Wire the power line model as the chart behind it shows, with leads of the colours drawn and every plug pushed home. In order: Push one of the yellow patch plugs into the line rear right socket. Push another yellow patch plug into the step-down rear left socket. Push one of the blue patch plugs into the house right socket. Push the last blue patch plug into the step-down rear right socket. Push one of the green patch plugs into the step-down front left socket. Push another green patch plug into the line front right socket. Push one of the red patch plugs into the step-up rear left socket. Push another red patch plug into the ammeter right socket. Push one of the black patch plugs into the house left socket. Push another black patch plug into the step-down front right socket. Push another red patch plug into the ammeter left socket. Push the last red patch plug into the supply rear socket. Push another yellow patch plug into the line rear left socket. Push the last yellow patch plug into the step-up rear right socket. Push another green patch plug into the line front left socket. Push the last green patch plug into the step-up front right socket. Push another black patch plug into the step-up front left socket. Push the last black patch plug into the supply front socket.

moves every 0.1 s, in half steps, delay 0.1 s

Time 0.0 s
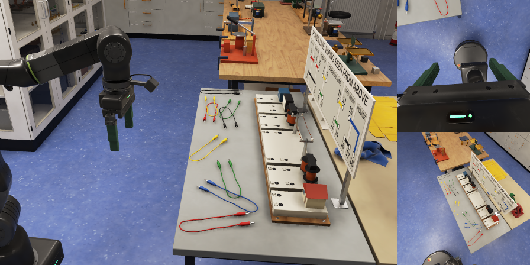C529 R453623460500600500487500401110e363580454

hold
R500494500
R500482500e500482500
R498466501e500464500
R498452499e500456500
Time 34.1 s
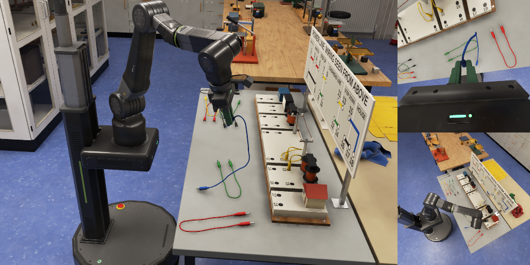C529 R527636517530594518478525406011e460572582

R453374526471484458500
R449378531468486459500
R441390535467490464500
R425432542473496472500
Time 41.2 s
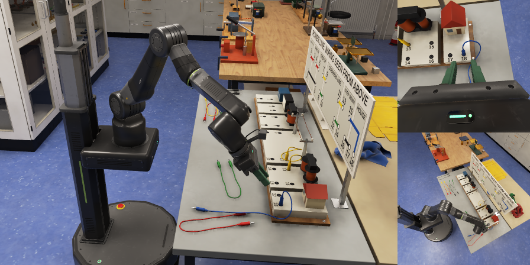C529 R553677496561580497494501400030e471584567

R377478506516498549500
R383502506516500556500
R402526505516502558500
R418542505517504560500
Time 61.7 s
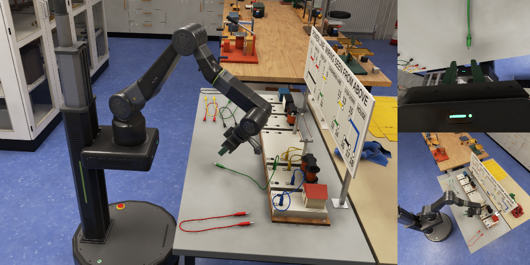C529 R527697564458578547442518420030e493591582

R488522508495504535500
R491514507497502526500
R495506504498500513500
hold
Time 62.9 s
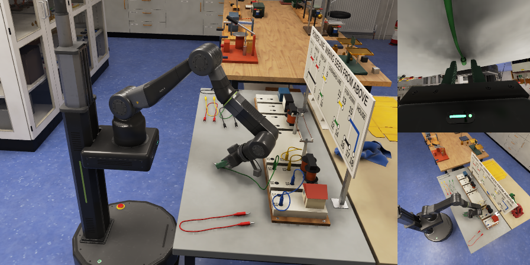C529 R526713564441567546439500421030e508608579

hold
R499500502500500500470
hold
hold
hold
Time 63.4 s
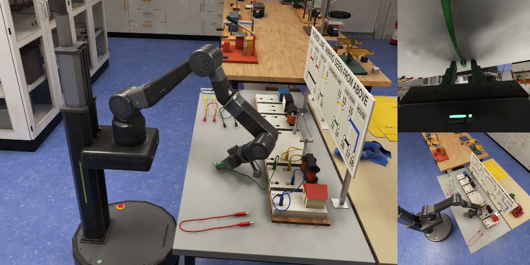C529 R525714564441566546439500421025e509609579

hold
hold
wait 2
R502480501499500496500
R506458500499500490500
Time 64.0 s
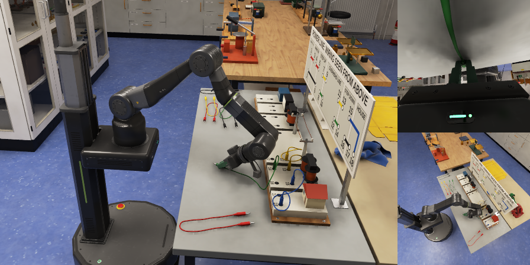C529 R526714564441567546439500421010e509609579

R513436501499500475500
R519426501499498461500
R525422501500494448500
R531424499498492442500
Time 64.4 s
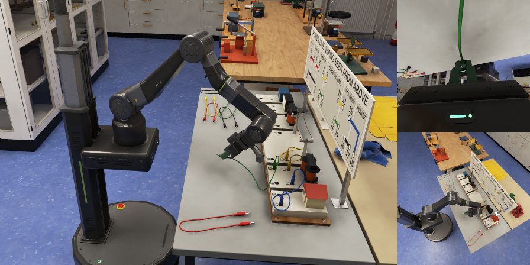C529 R529700564456578545441513420010e500597582

R537432500496492441500
R542440501494490441500
R548450501490488443500
R552456502488486443500
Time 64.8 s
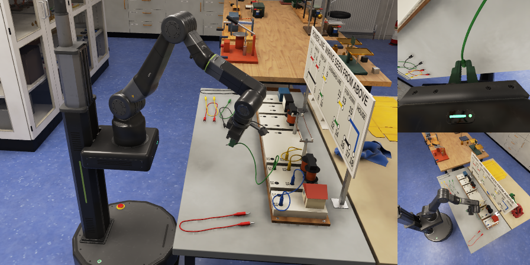C529 R538687564490591539457532415010e484582588

R555466503488484443500
R559472502486482444500
R563480501481482447500
R567486502479484448500
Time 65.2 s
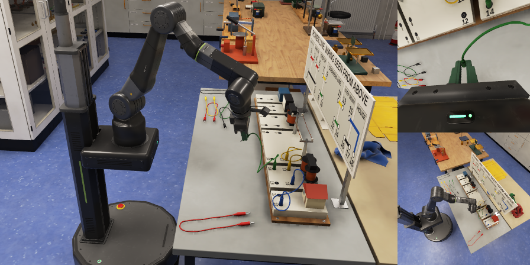C529 R552680564528591529486534407010e473574594

R572492504475484449500
R574496504471484450500
R578508503468484455500
R578526503468486461500
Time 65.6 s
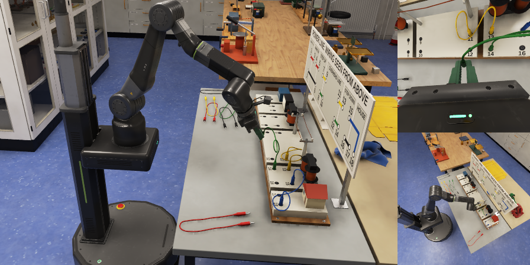C529 R568679564556581517507516401010e474574596

R557544504473490472500
R533554505481494485500
R513552502
R502544501498498499500
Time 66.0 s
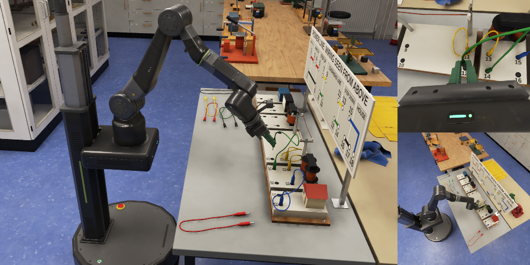C529 R577688565566575509513500401010e480578595

R498526501
hold
hold
hold
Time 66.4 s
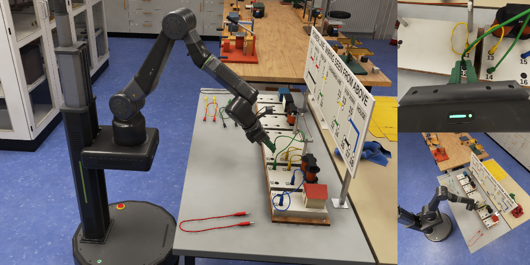C529 R577693564566575509514500401010e484580593

hold
R498506501
R498514501
R498516501
R499512502
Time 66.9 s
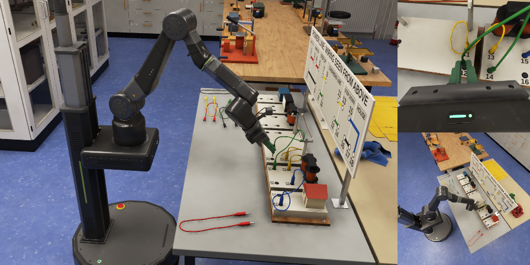C529 R577694564566575509514500401010e485581593

R497508503
R499508502
R498508501
R498510501
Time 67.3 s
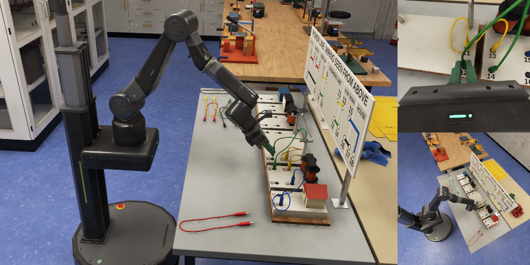C529 R577697564566575509514500401010e486582592

R498510501
R498514501
R499518502499500502500
R499518502
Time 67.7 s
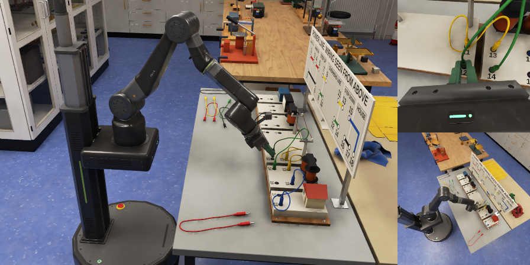C529 R577700564566575509514500401010e488583591

R499522502
R498526501
R498524501501500504500
hold
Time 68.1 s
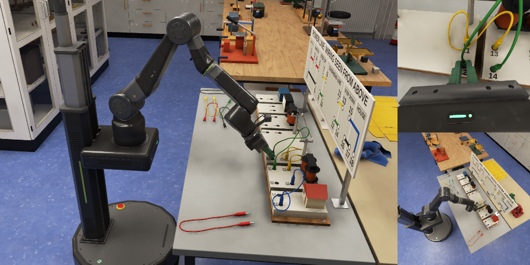C529 R577701564567574509514500401010e489584591

hold
hold
hold
hold
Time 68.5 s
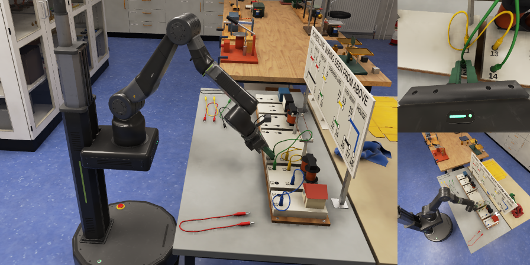C529 R577701564567574509514500401010e489584590

R499508502
R499500502499500504520
R499498502
hold
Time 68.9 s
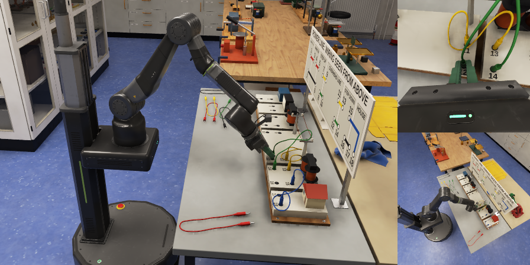C529 R577701564566575509513500401010e488584591

hold
hold
hold
R496494499
R487478499500498500500
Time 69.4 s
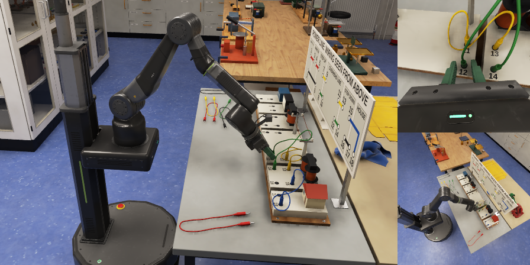C529 R577701565565575509514500401030e488584591

R478456496498496501500
R466432485498496501500
R458416470500500500500
R456418448508512500500
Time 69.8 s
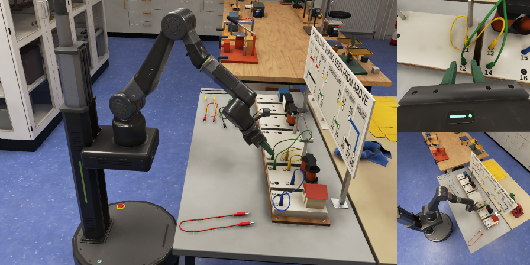C529 R573693563565576510516499401030e482579593

R456430434519524501500
R461448428527536501500
R464460433534544501500
R468470438538548502500
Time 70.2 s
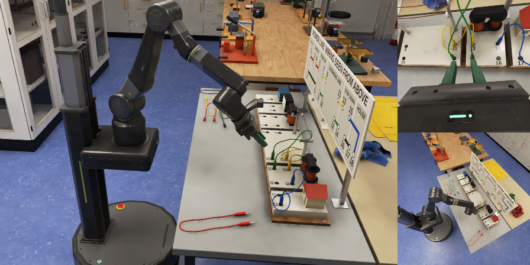C529 R564678550566575508500511401030e470573591

R468478440540548501500
R469486442540546501500
R470490444540546501500
R471494448540546501500
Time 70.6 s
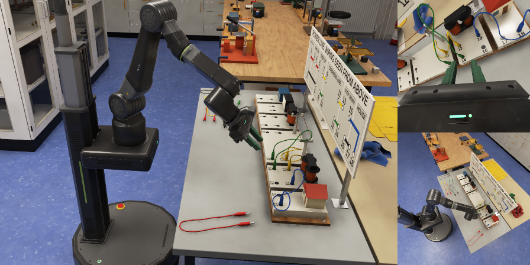C529 R558673537568573506466539414030e466573587

R473498448540546501500
R475502449540544503500
R476504451540544503500
R477510455540544503500
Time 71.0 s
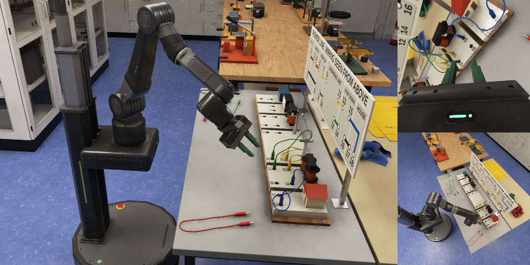C529 R552673525569572505441560445030e464574581

R479514454542544501500
R480518458542544501500
R482520459542544502500
R483522463542542502500
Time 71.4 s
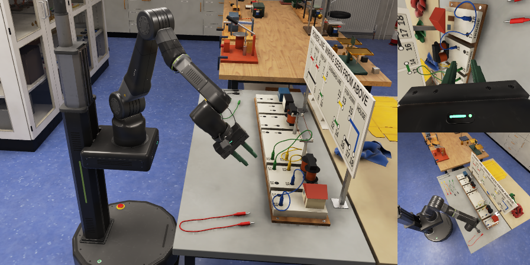C529 R547676515570572505429570487030e465577575

R484528465544542502500
R486530466544542502500
R487532468545542504500
R487532470545540504500
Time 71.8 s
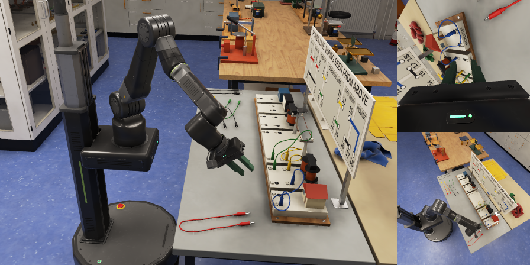C529 R544682507570571507431565532030e466581567

R488532472544540502500
R488534474544540502500
R488534474545540504500
R489536476547540503500
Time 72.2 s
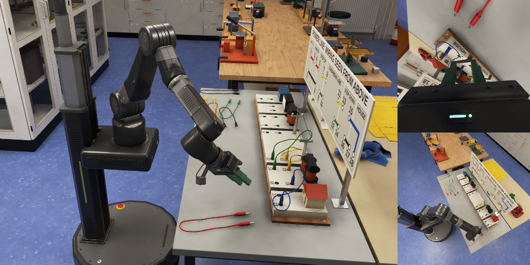C529 R542689500571570509445546570030e467587559

R491536477547540503500
R492534479542538502500
R493530483538532502500
R492524488530524502500
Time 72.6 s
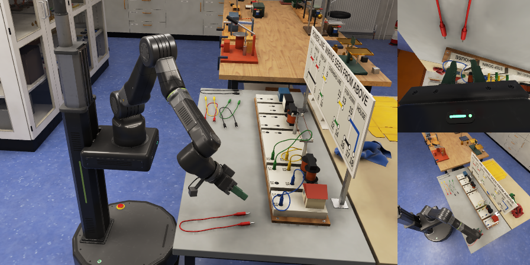C529 R540697495572568512469516594030e468593551

R495516491520518503500
R497506497511510501500
hold
hold
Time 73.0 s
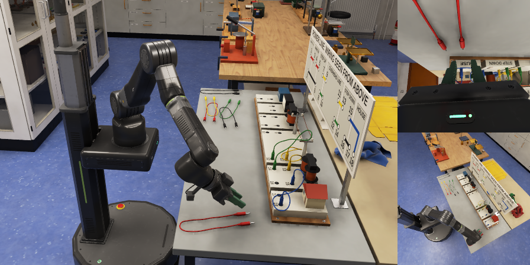C529 R539701493573567513482499598030e469597548

hold
R499524502
R499546502
R501552502500502500500
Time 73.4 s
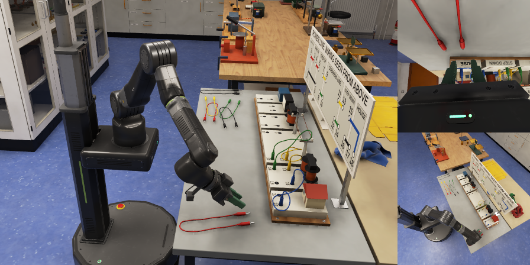C529 R539705493573567513482500598030e470599546

R501540502
R499530502
R498518501
R498508501
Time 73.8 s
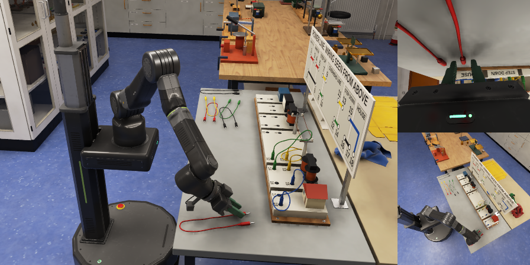C529 R540713493573567513483500599030e471603543

hold
hold
R499500502500500500470
hold
hold
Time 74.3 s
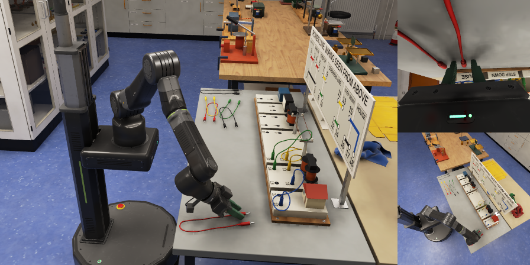C529 R540714493573567513483500599030e471603543

hold
hold
hold
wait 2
R499478502498498501500
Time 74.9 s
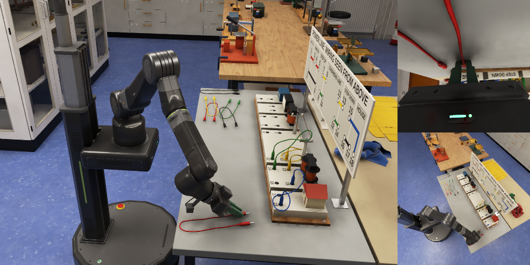C529 R539714493573567513483500599010e471603543

R496452501496496501500
R488420493483486505500
R477400486470476511500
R461388480461470517500
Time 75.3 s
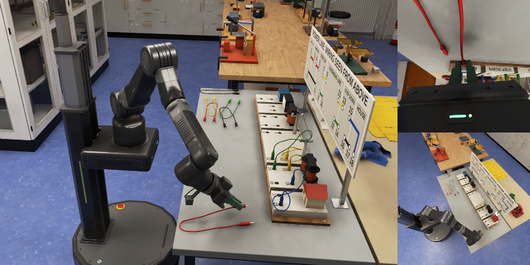C529 R537699491569571511473511596010e468595549

R449390475457468523500
R445394474453468526500
R447398476454468530500
R452400478455468532500
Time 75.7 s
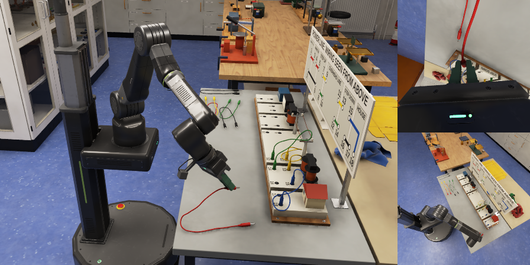C529 R526677486553585501448532579010e462583562

R458402483455468534500
R464400491457470533500
R470398498458470535500
R477396507458470535500
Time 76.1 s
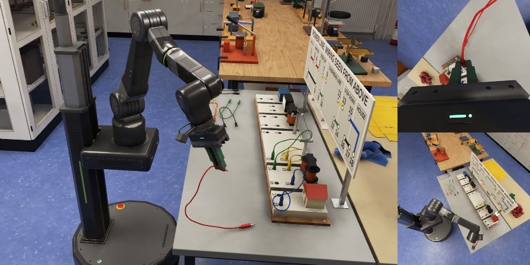C529 R518656483533593483424537553010e459575574

R485394513459470537500
R492392523459470537500
R498390530459470537500
R503386539459470537500
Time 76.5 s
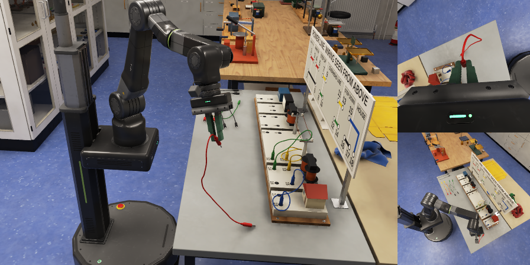C529 R517636486517591463408528528010e457571583

R507384548460470536500
R511384561461472532500
R511390574464474527500
R508408593472478518500
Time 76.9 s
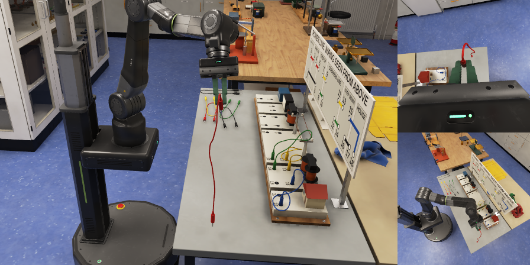C529 R519611497506580440400508501010e452566596

R505432611484480509500
R505462626492482500500
R505486634499484498500
R504502638503484497500
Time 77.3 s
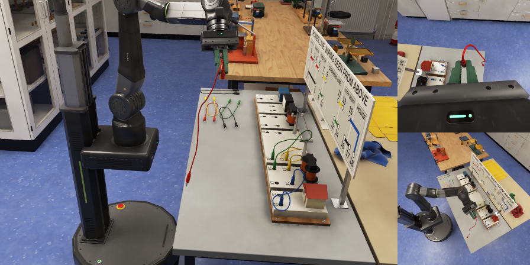C529 R520599521511573432401502486010e440562610

R504508638503482495500
R504508638504482493500
R504508638506480492500
R504508638506478492500
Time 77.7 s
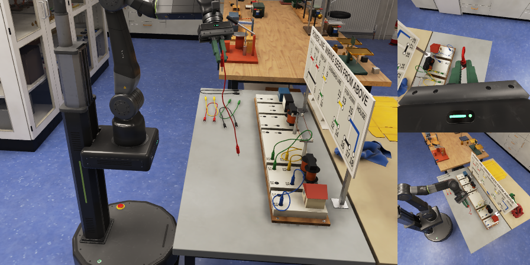C529 R521600551522572435404506474010e424561617

R504508638506478492500
R504510638506476492500
R504516638506474492500
R507524633505472496500
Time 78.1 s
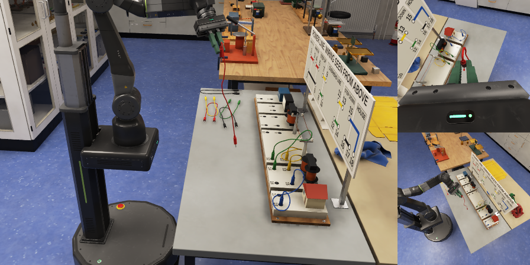C529 R522602584539572442411512456010e409563613

R508534624504474501500
R509544605502478506500
R509550583499482511500
R512554565496486514500
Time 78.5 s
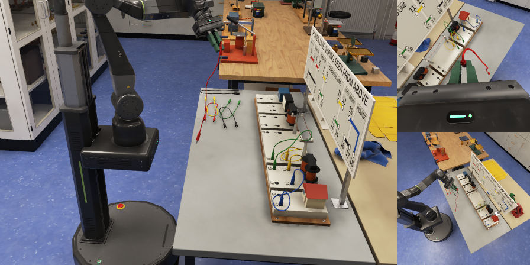C529 R523608604546573449419511443010e409563609

R516558556494490514500
R519562546491492513500
R523566537489490513500
R532570531489490513500
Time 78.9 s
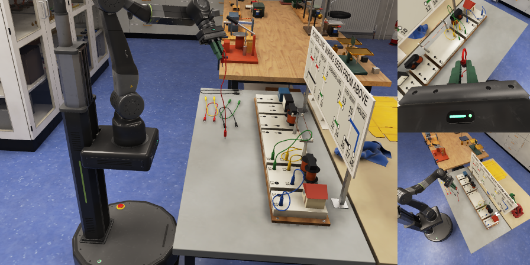C529 R528623616542574447423497436010e421561613

R539572528489490513500
R560574537491488511500
R578576546494484508500
R593576557499480502500
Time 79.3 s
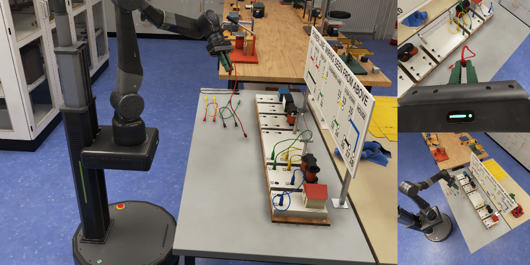C529 R540639624540573445430486430010e439562623

R601570561502478499500
R604564564505478496500
R605564563509476493500
R605564563510474491500
